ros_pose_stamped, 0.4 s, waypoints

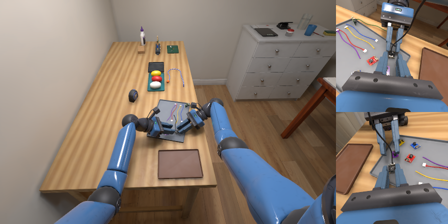R 623 -178 25, -15 84 -52, 98 17 0, 21. L 618 -125 47, 10 -84 -53, -99 -12 0, 26. Camera 110 -15 707, 69 -13 -72, -18 -98 0
right_pose: {position: {x: 0.6233, y: -0.1776, z: 0.0247}, orientation: {x: -0.560, y: -0.667, z: -0.315, w: 0.377}}
right_gripper: {position: 0.0209}
left_pose: {position: {x: 0.6177, y: -0.1245, z: 0.0474}, orientation: {x: 0.657, y: -0.578, z: 0.361, w: 0.322}}
left_gripper: {position: 0.0259}

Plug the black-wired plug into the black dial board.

right_pose: {position: {x: 0.6698, y: -0.1730, z: 0.0367}, orientation: {x: -0.635, y: -0.596, z: -0.357, w: 0.337}}
right_gripper: {position: 0.0000}
left_pose: {position: {x: 0.6132, y: -0.0937, z: 0.0538}, orientation: {x: 0.657, y: -0.577, z: 0.362, w: 0.323}}
